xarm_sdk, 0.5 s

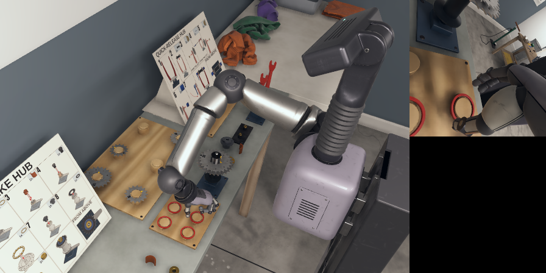R 324 25 860, 0 0 -100, -70 -71 1, 54, tips 12 6 105, 20 72 106, 5 72 105, -8 34 56. Base. Camera 70 747 1816, 26 -71 -66, -90 -43 10
arm.set_servo_cartesian([323.8, 25.2, 860.1, 179.7, 0.0, -44.7])
arm.set_gripper_position(568)
arm.move_thumb(12.3, 5.8, 104.5)
arm.move_index(19.7, 72.1, 105.6)
arm.move_middle(5.0, 72.4, 105.0)
arm.move_ring(-8.4, 34.0, 55.6)
base.move(0.0, 0.0, 0.0)

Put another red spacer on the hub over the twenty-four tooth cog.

arm.set_servo_cartesian([325.1, 31.3, 852.5, 179.8, 0.0, -44.7])
arm.set_gripper_position(569)
arm.move_thumb(12.4, 5.5, 104.4)
arm.move_index(19.7, 72.3, 105.5)
arm.move_middle(5.0, 72.5, 105.1)
arm.move_ring(-8.4, 33.9, 55.3)
base.move(0.0, -0.1, 0.0)
